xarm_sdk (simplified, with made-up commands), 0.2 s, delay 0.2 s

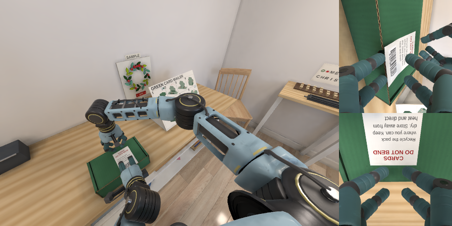R 531 37 905, 10 2 -99, -22 98 0, 18, tips 18 -17 131, 19 17 131, -19 17 131, -19 -17 131. L 402 9 893, 82 11 -56, 56 7 83, 27, tips 19 21 131, 19 -22 131, -19 -21 131, -19 21 131. Base. Camera 128 -40 1372, 68 -36 -64, -47 -88 0
right.set_servo_cartesian([530.7, 36.6, 904.8, -180.0, 6.1, -167.4])
right.set_gripper_position(134)
right.move_thumb(18.4, -16.7, 131.4)
right.move_index(18.6, 17.0, 131.0)
right.move_middle(-18.6, 16.9, 131.1)
right.move_ring(-18.6, -17.1, 130.9)
left.set_servo_cartesian([402.4, 9.0, 892.9, 124.2, -0.2, 97.3])
left.set_gripper_position(205)
left.move_thumb(18.6, 21.2, 131.1)
left.move_index(18.6, -22.0, 131.4)
left.move_middle(-18.6, -20.8, 130.6)
left.move_ring(-18.6, 21.2, 131.0)
base.move(0.0, 0.0, 0.0)

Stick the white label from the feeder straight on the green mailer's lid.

right.set_servo_cartesian([530.7, 36.6, 904.7, -179.9, 6.1, -167.4])
right.set_gripper_position(132)
right.move_index(18.6, 17.3, 131.8)
right.move_middle(-18.6, 17.0, 131.1)
right.move_ring(-18.6, -16.7, 130.8)
left.set_servo_cartesian([410.1, 11.6, 902.5, 124.0, 0.1, 102.2])
left.set_gripper_position(199)
left.move_index(18.6, -21.0, 131.7)
left.move_middle(-18.6, -21.1, 131.2)
left.move_ring(-18.6, 21.3, 131.0)
base.move(0.1, -0.1, 0.0)
